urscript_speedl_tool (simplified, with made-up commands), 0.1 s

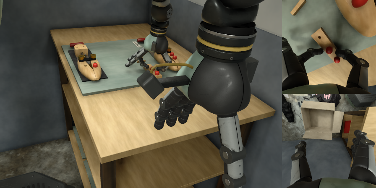R 96 248 260, 0 100 0, -41 0 91, 126, tips 0 -75 145, 23 74 147, 0 74 147, -23 74 147. L 71 438 891, -5 100 3, 96 6 -27, 29, tips 0 25 129, 23 -103 129, 0 -22 130, -23 -99 133. Base. Camera 467, 3 53 85, 100 -6 0

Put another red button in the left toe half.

right: speedl(in_tool([0.000, 0.000, 0.000, 0.00, 0.00, 0.00]), a=5)
right: rq_move(0)
right: set_thumb([0.000, 0.000, 0.000])
right: set_index([0.000, 0.000, 0.000])
right: set_middle([0.000, 0.000, 0.000])
right: set_ring([0.000, 0.000, 0.000])
left: speedl(in_tool([0.000, 0.000, 0.000, 0.00, 0.00, 0.00]), a=5)
left: rq_move(208)
left: set_thumb([0.000, -0.023, -0.007])
left: set_index([0.000, 0.030, 0.023])
left: set_middle([0.000, 0.043, -0.013])
left: set_ring([0.000, 0.025, 0.017])
set_base([0.000, 0.000, 0.00])
